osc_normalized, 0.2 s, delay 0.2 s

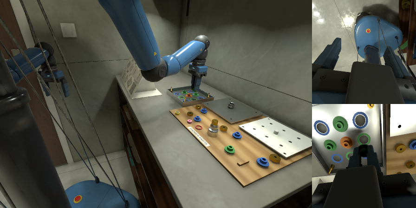R 514 -434 82, 0 0 -100, -75 -66 0, 17. L 242 260 46, 0 0 -100, 25 -97 0, 94. Base. Camera -293 -485 377, 84 29 -46, 33 -94 1

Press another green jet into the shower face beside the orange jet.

[-0.004, -0.004, -0.107, 0.000, 0.000, 0.000, 0.99, 0.000, 0.000, 0.000, 0.000, 0.000, 0.000, -1.00, 0.000, 0.000, 0.000]
